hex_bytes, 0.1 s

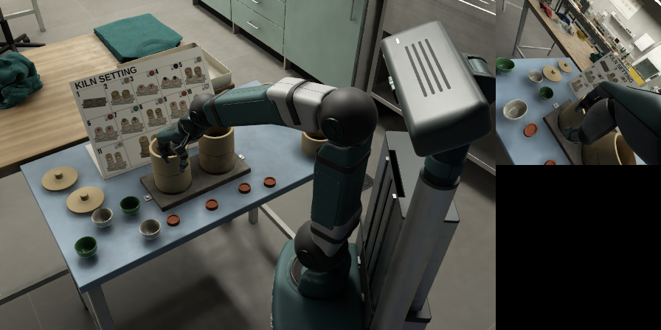R -188 819 931, 0 100 1, -78 -1 63, 22, tips 16 20 124, 16 72 125, 6 43 74. Base. Camera 1006, 0 66 75, 100 0 0

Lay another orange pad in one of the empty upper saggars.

86E7ED8D77F57FD7BDB7B800800800800800800800800800800800800
